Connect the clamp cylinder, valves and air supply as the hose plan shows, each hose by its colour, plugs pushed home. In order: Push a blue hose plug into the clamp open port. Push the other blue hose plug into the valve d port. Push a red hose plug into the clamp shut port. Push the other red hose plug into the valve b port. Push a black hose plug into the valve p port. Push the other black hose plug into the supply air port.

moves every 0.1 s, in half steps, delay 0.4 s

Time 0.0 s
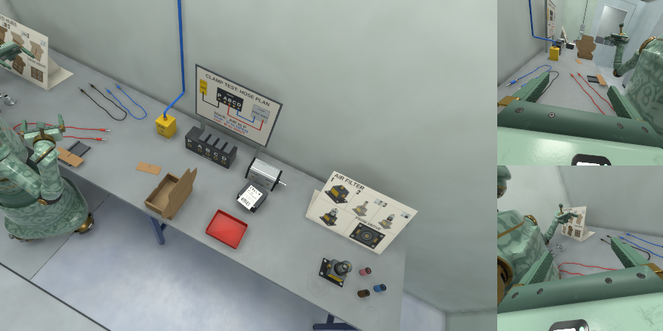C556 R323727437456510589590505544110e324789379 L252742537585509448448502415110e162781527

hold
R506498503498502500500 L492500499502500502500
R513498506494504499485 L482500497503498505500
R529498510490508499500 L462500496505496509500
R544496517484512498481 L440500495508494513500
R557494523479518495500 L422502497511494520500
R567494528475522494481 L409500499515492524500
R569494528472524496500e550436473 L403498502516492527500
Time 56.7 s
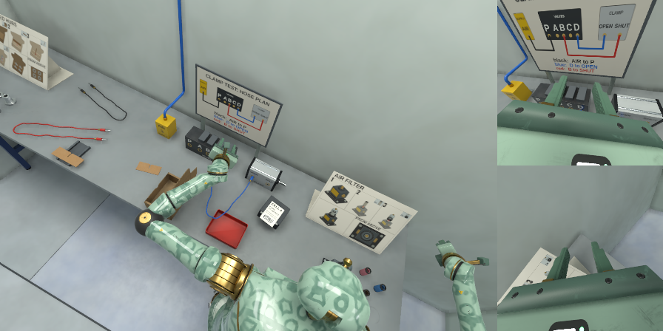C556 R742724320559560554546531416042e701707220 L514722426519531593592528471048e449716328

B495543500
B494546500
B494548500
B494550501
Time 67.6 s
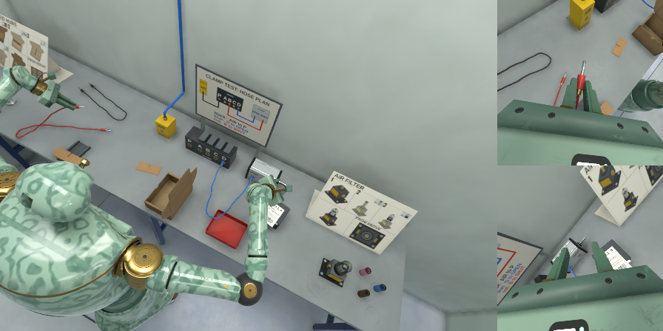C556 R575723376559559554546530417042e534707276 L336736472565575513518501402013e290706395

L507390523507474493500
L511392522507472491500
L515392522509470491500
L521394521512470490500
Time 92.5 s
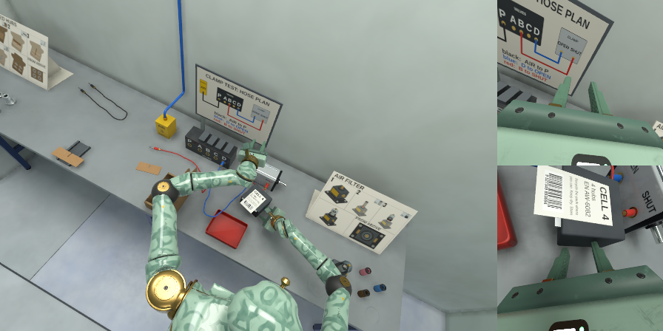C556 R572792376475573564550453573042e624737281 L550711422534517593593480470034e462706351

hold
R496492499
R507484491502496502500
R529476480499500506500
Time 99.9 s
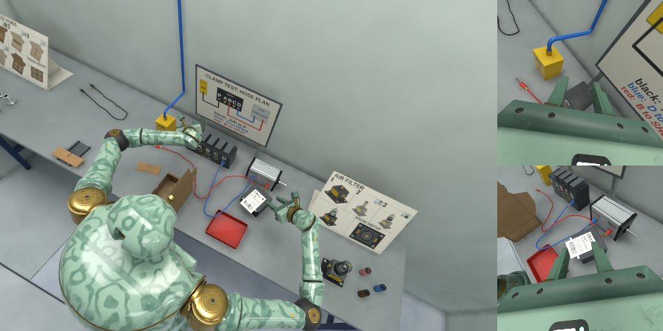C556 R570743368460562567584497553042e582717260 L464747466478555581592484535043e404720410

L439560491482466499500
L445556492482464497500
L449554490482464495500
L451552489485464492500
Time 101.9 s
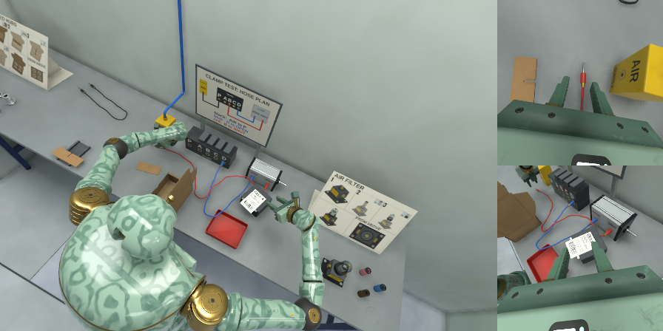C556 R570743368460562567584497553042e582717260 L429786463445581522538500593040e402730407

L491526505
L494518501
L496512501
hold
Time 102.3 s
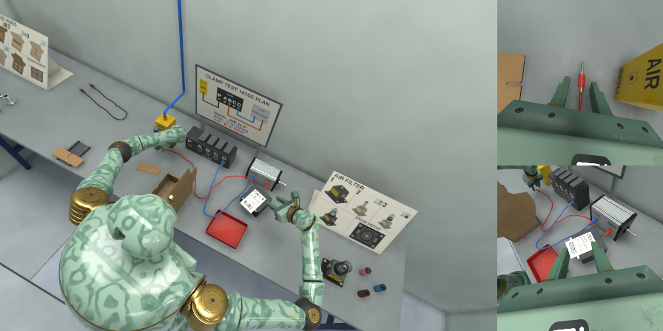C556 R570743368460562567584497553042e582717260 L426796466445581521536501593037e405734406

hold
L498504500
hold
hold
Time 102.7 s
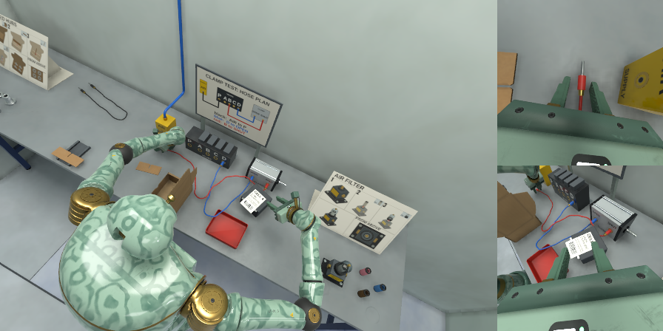C556 R570743368460562567584497553042e582717260 L425799466445581521536500593037e406735405

L498504500498500500463
hold
L496504499
hold
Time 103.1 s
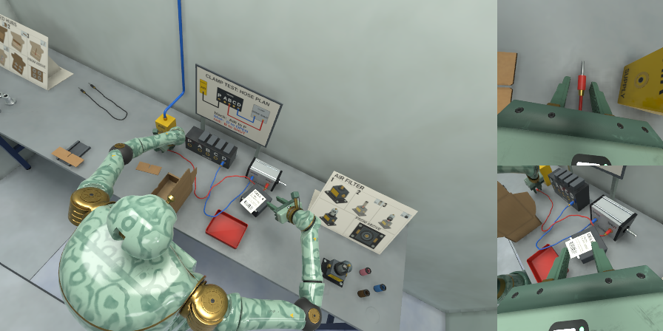C556 R570743368460562567584497553042e582717260 L425799466445581522536500593037e405735405

hold
L493498491
L492490483500502500500
L498476471500506498500e457486504
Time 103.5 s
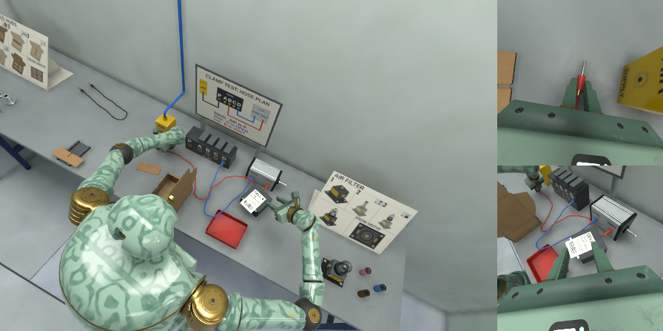C556 R570743368460562567584497553042e582717260 L425799466445581521536500593013e406735405

L508466461501514496500
L524464449499522494500
L539466441497528492500
L556472437498532488500
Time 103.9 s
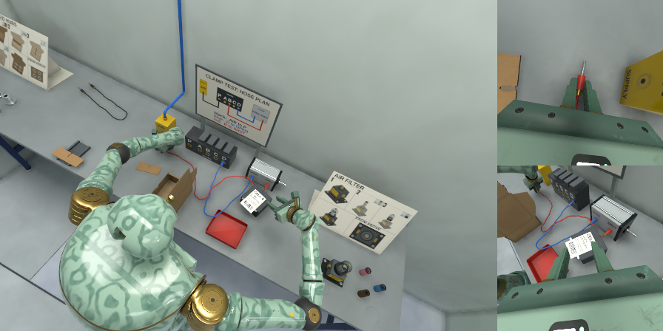C556 R570743368460562567584497554042e582717260 L424797463446581523538499592013e400734406

L566476439498534484500
L573482442496536483500
L576486449494536483500
L577490459494536483500
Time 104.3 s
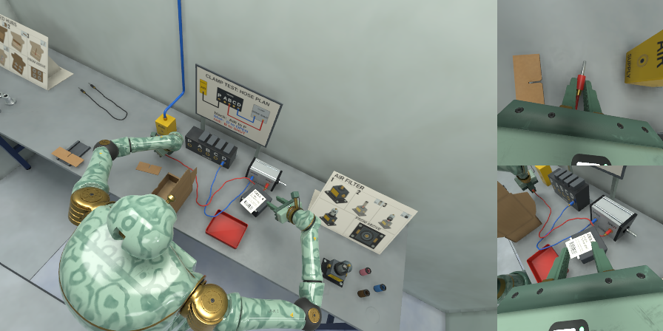C556 R570743368460562567584497554042e582717260 L432790452457584533556496583013e390731405

L575494469494536483500
L572496480496538483500
L564496491500538484500
L557498500504538484500
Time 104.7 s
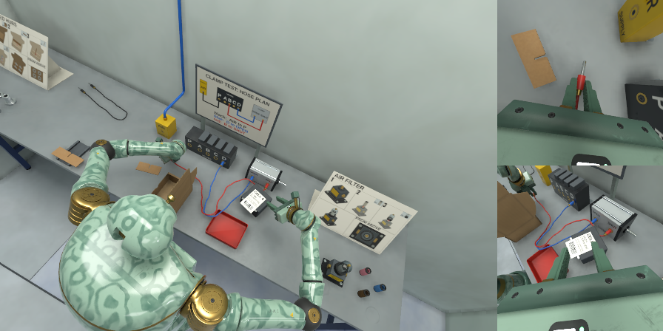C556 R570743368460562567584497554042e582717260 L447787441477589539574490566013e389731405

L551498508506538485500
L547498513509536483500
L540498514509536483500
L537498511511534481500
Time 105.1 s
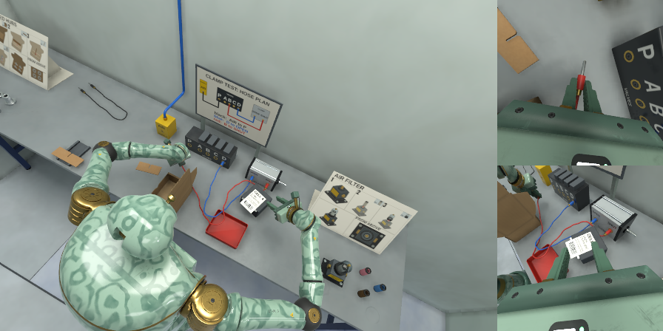C556 R570743368460562567584497554042e583717260 L461787439497591542588482544013e391733404

L535498511511534479500
L533500507511532477500
L532498505509532477500
L528498500508532475500
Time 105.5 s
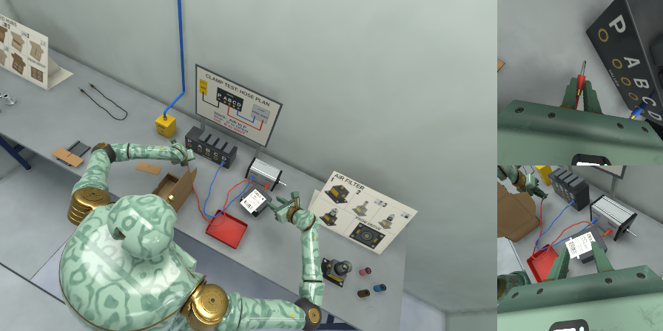C556 R570743368460562567584497553042e582717260 L470786442519587546593469519013e388735403

L529496496508532473500
L526498490506530473500
L525498483504530472500
L521498481502528474500
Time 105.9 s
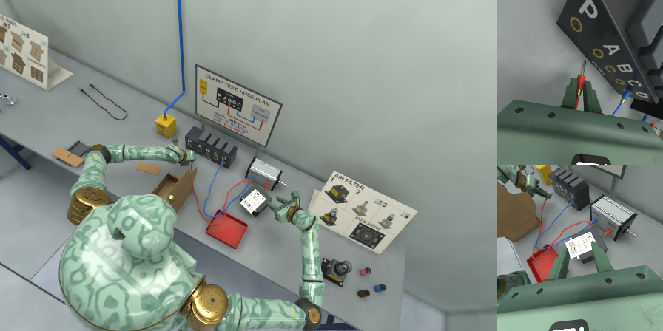C556 R570743368460562567584497553042e582717260 L477786442543579544589454495013e383736401

L519496481502524476500
L512496486501518482500
L507498491500512488500
hold
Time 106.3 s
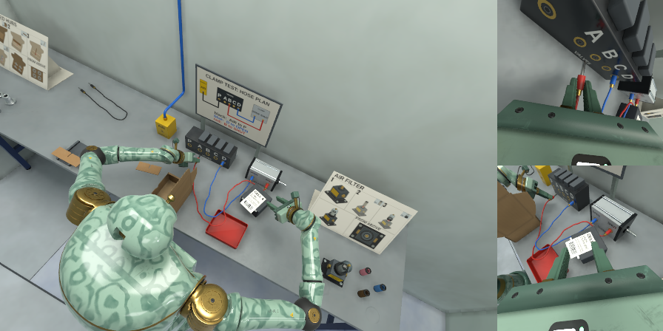C556 R570743368460562567584497553042e582717260 L483786439565567535575439475013e379736399

hold
hold
L505504505502500500500
L511510510
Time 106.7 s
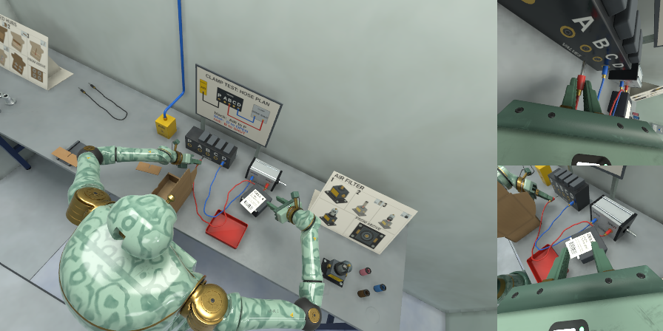C556 R570743368460562567584497553042e582717260 L485785437575560529567433468013e377736399

L514512514502500500500
L515508518
L515504522
L512500526
L510498526
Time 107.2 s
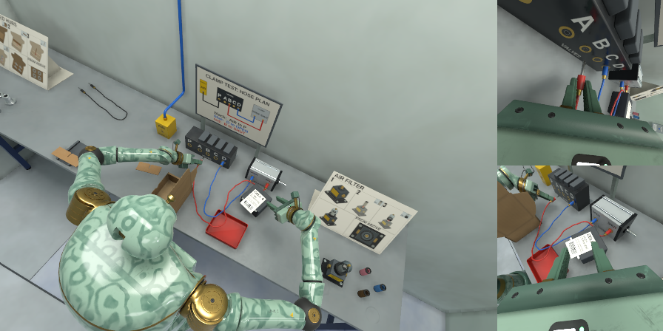C556 R570743368460562567584497553042e582717260 L487787439574560529567433468013e380737399

L511498524
L511498524
L511498524
L512498528
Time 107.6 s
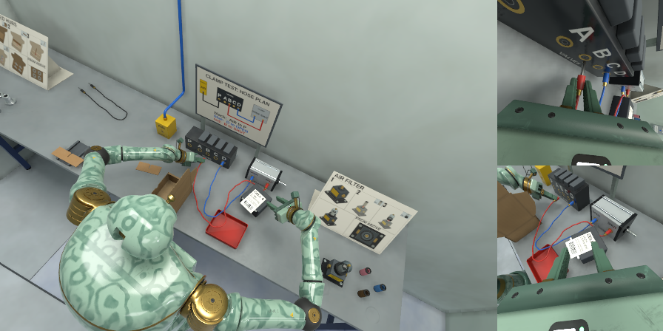C556 R570743368460562567584497553042e582717260 L490788445574560530567433468013e384736401

L512498528
L514498530
L513498532
L509498522
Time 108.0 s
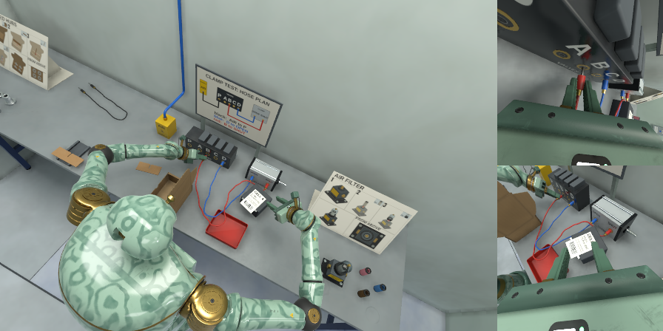C556 R570743368460562567584497553042e582717260 L492788448574560529567433468013e388735403

L507498519
L504498513
L499498504
L498498500
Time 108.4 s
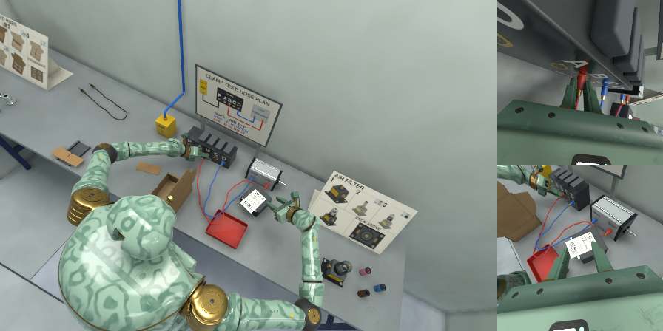C556 R569742368460562567584497554042e582717260 L493788451574561528567433467013e391735404

L497498495
hold
hold
hold
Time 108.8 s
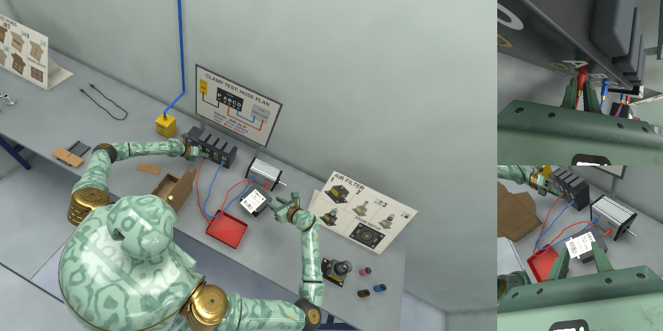C556 R570743368460562567584497553042e583717260 L493788451574561529567433467013e390735403

L497498495500500500520
hold
hold
hold
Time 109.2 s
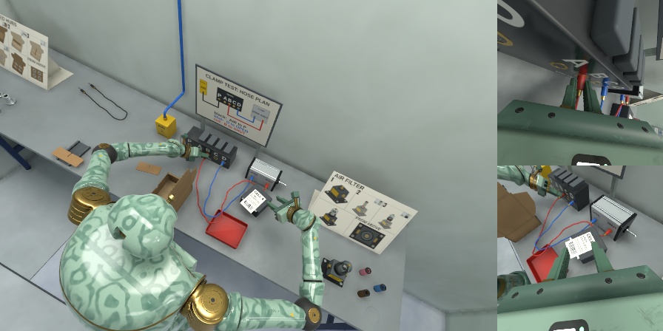C556 R570743368460562567584497553042e583717260 L493788451574560529567433468013e390735403

L494494501
L486484500
L472468500502500502500
L457452502505498505500
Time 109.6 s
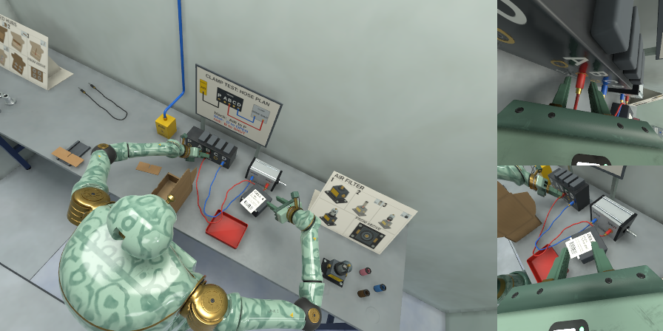C556 R570743368460562567584497554042e582717260 L493788450574560529567433468033e389735403

L442442508511494510504
L431442514516488516500
L424448521519484521500
L419458526519482525500
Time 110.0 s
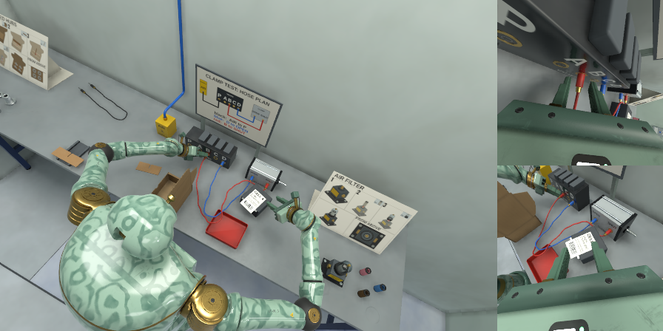C556 R570743368460562567584497554042e582717260 L488783450574561530568434467033e383732403

L414468532516478527505
L412476536514474526500
L408484535512472526500
L406490535509470524500
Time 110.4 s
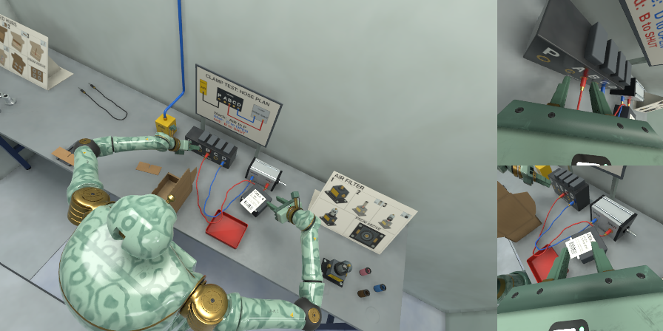C556 R570743368460562567584497554042e582717260 L474772454563565544578447467037e373725401

L404496536507468523505
L404500534505466523500
L405502530503466521500
L403502528501464518500
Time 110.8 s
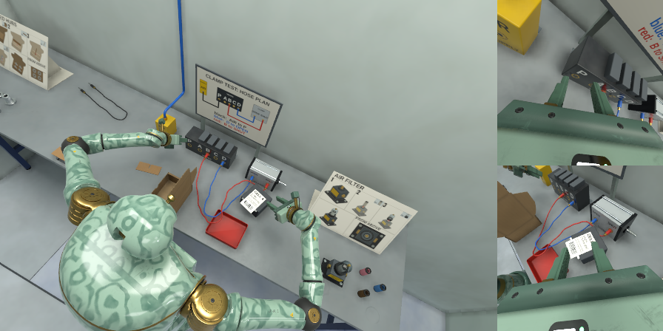C556 R570743368460562567584497554042e582717260 L455768461540569560591465478042e366720399

L405502526500462516500
L405502524500462514500
L408502521502462514500
L409502517502462514500
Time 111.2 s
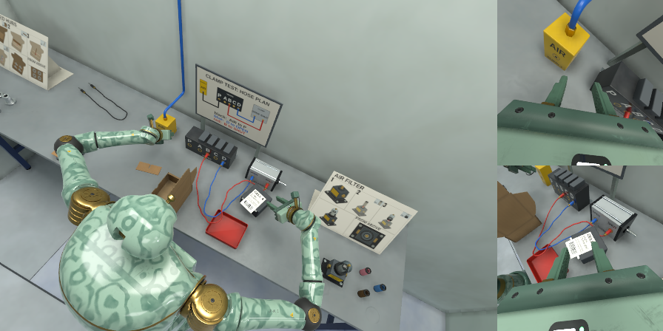C556 R570743368460562567584497554042e582717260 L435768468515571568598480500047e363718397

L413500513502464512500e498492500
L419498512502466510500
L434498508504472511500
L455500505503482508500
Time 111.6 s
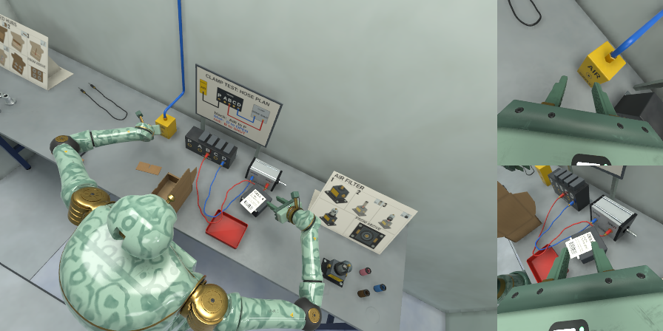C556 R570743368460562567584497553042e582717260 L416768472489571569596489527047e362717396

L473500502501490504500
L488498500
hold
hold
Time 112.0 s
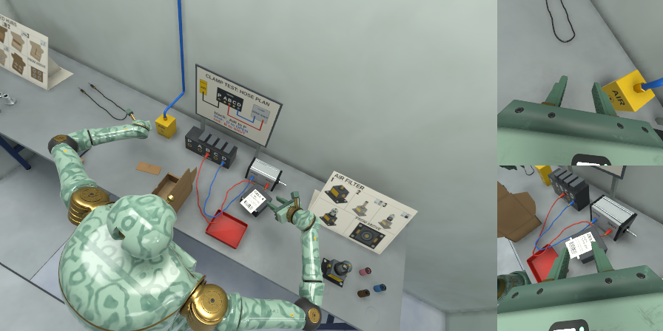C556 R570743368460562567584497553042e582717260 L400768475468568566588496548047e361717396

hold
B500501499
B498504498
B496508495
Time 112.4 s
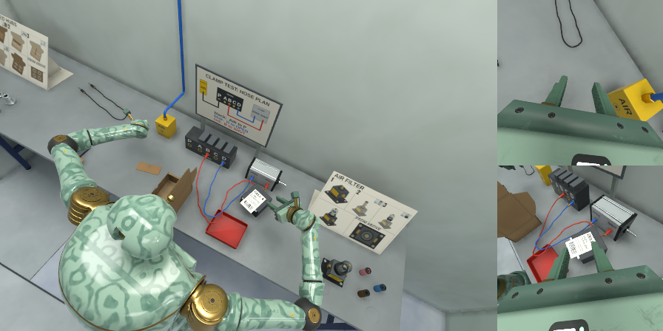C556 R570743368460562567584497553042e582717260 L398768475466568565587496549047e361716396

B495512492
B493515489
B491519487
B490524484
B488527481
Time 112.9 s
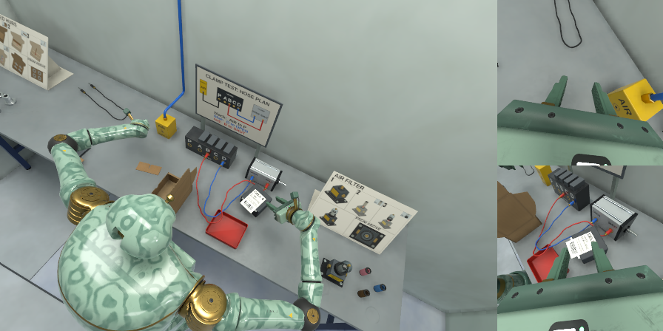C556 R568743367460562567585497553042e579717259 L398768476467568566587496548047e359716397

B486530479
B485534477
B484537475
B483540473
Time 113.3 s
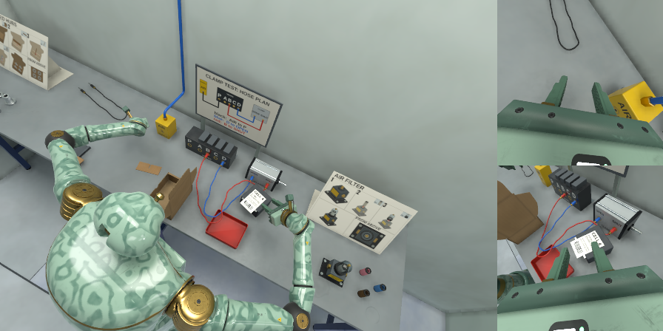C556 R562743364463562569587497549042e567717255 L397768480470568567589496545047e354716404

B482542472
B481544470
B480546469
B479548467
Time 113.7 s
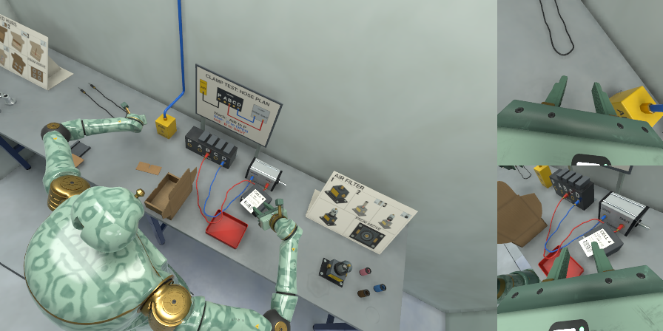C556 R552743360468562571590497543042e548717250 L395768486474568569592496538047e347716414

B479549467
B479549467
B479550466
B478550466
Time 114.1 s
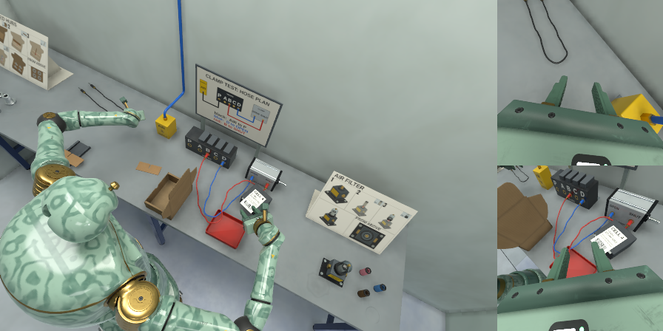C556 R538743355474562574594497535042e524717246 L393768495481568571595496530047e338716427

B478550466
B479549467
B480548467
L502500500 B480547468
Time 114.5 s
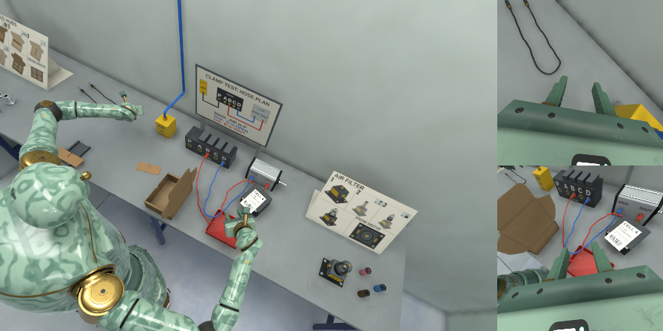C556 R522743351482562576597497525042e498717244 L392768505488568572598496520047e330716442

B480546469
B481544470
B482541472
B483538474
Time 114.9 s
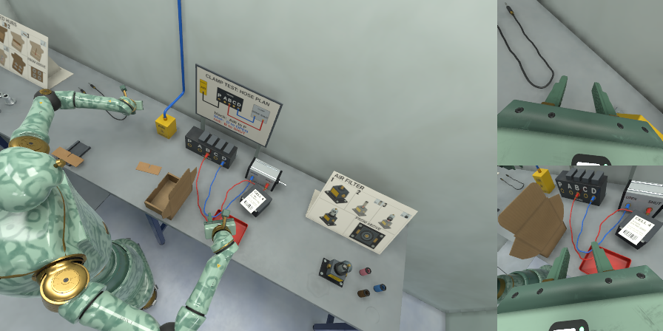C556 R506743349489562578599497516042e472717244 L391768514495568573599496511047e325716458

B484536476
B486533478
B487529480
B488526482
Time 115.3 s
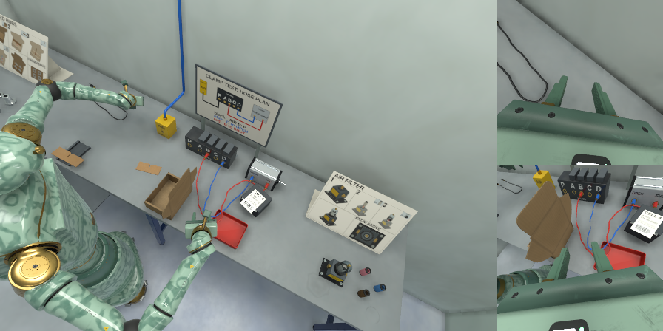C556 R492743348496562578600497507042e449717247 L391768523501568573600496502047e320717472

B490522485
B492518487
B494514490
B495510493
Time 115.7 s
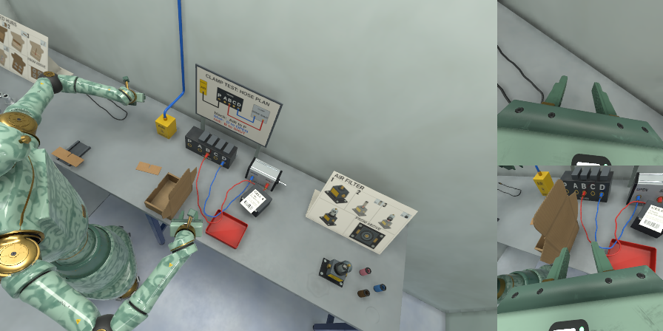C556 R481743348501562578600497501042e434717249 L392769529506568573600496496047e318717482

B497506496
hold
hold
L491502507500496500500
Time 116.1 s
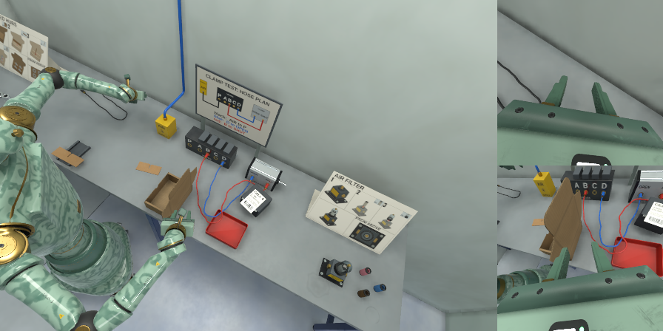C556 R476743348504562578600497497042e426717251 L393768532508568573600496493047e318717487

L477506517502490500500
L455514530502480500500
L439522542502472502500
L426528548502468502500
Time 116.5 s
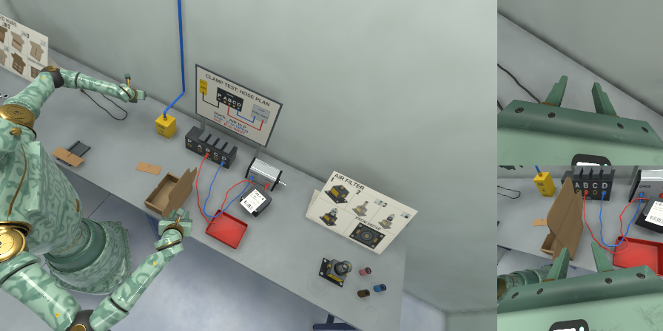C556 R475743348504562578600497497042e425717251 L393768533509568573600496492047e317716488

L416530550504464503500
L408530551503462505500
L406530549501462504500
L404530547501462504500
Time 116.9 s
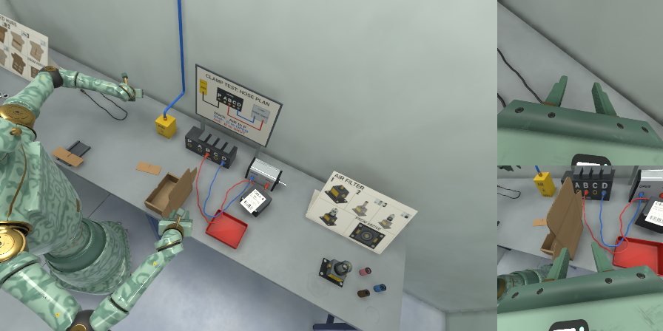C556 R475743348504562578600497497042e425717251 L383772540496567574600497508047e316717488

L403528542501462504500
L399522538501462504500
L398518533502462502500
L395512529500462502500
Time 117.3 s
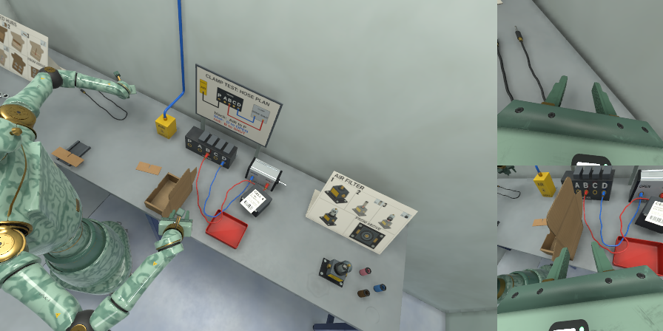C556 R475743348504562578600497497042e425717251 L364779550475566571594499535047e314718487

L396508523500462500500
L403506516502464500500
L414504509502470500500
L437500505502478500500
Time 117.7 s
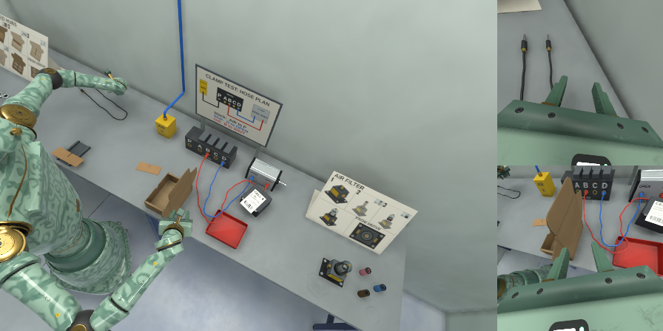C556 R475743348504562578600497497042e425717251 L343784558455565561581501559047e313719487

L459498502500486500500
L482498501500492500500
L494500501
L500500500
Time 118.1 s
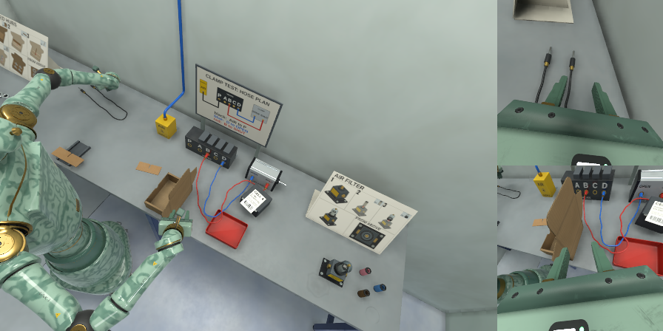C556 R475743348504562578600497497042e425717251 L323786562441564549564500577047e311719487

hold
L498500500500500500496
L491506505
L482516512500502500495
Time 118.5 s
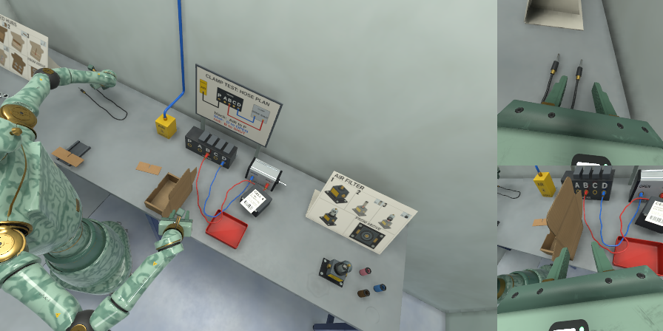C556 R475743348504562578600497497042e425717251 L320786562439564546560500580047e311719487

L470528522500504500500
L461536529502504500500
L459536528
L466536523500504500497
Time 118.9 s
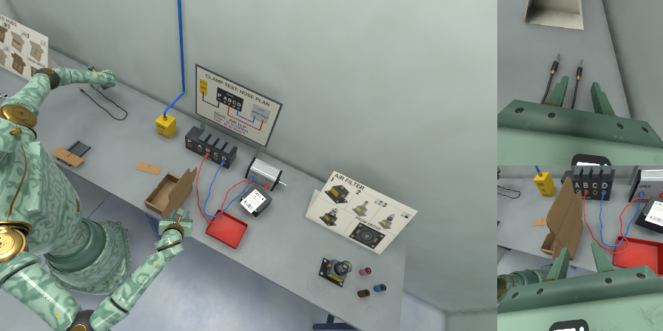C556 R475743348504562578600497497042e425717251 L319787563439564546560500580039e311720487

L477532517
L486526510
L493518505
L495512503
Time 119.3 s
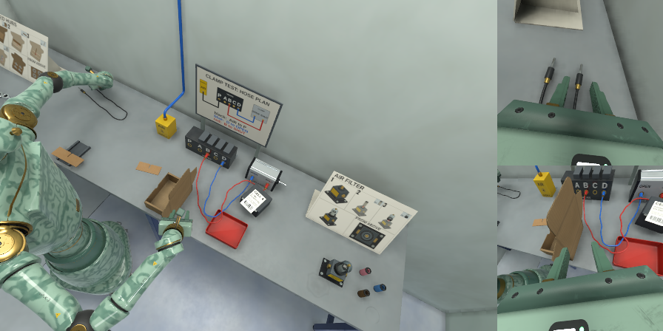C556 R475743348504562578600497497042e425717251 L311794568439564548562500579036e315725486

L496506501
hold
hold
hold
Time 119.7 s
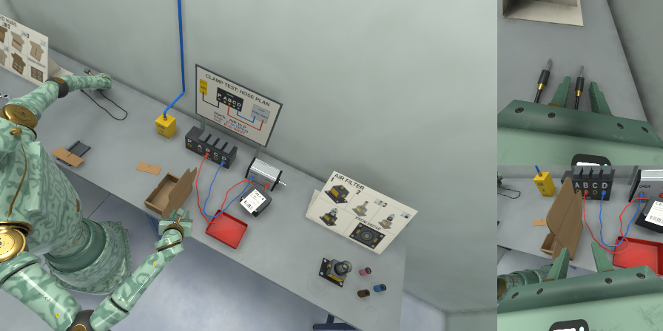C556 R475743348504562578600497497042e425717251 L309799570440564548563500578036e318730485

L498502500500500500464
hold
hold
hold
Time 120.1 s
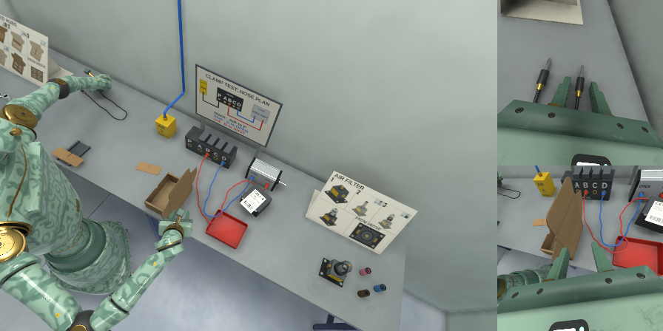C556 R475743348504562578600497497042e425717251 L308800570440564548563500578036e318730485

L498496500
L500486500
L504462501500498502500
L512436500500496502500
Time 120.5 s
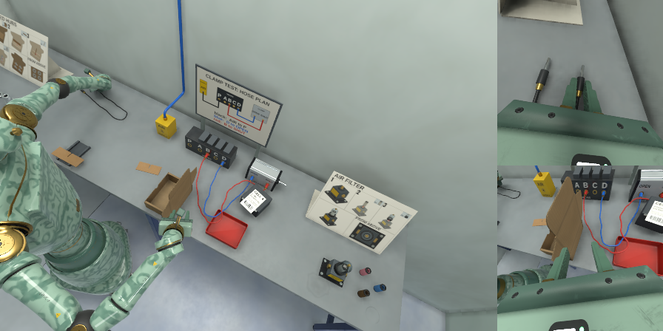C556 R475743348504562578600497497042e425717251 L309800571440564549563499578013e318730485

L522416501500494502500
L532404503498494502500
L542400500497496504500
L551400497499496504500e513466508
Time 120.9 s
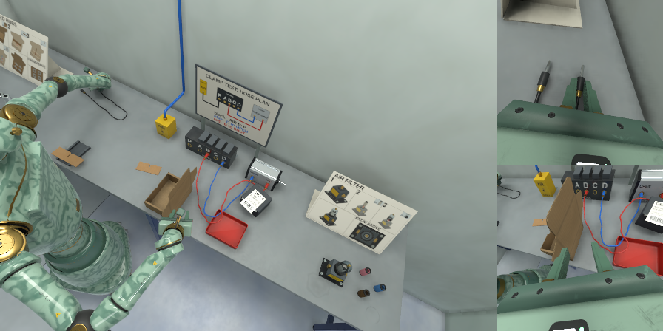C556 R475743349504562578600497497042e425717251 L309794571439563548562500578013e315725486

L557404494499500504500
L562406491
L569414484498506502500
L576420477498512502500
